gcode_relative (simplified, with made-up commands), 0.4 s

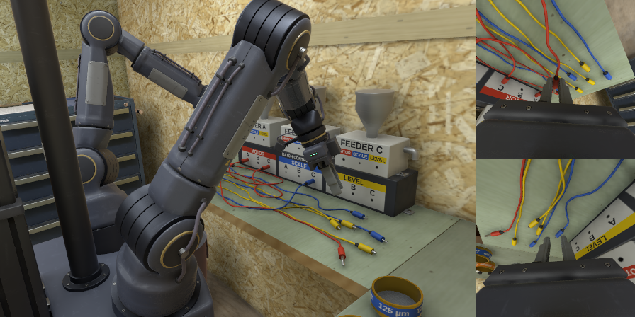R 511 -200 858, 23 -36 -91, 85 53 0, 22. L 452 207 852, 32 27 -91, -65 76 0, 12. Base. Camera -126 -678 1180, 56 77 -30, 80 -60 -5

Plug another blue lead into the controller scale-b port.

T1 G91 G1 X-7.2 Y-49.4 Z-3.6 A0.2 B-0.1 C-16.8 S21.5
T2 G91 G1 X33.3 Y-8.0 Z-11.0 A0.2 B0.3 C-17.2 S0.0
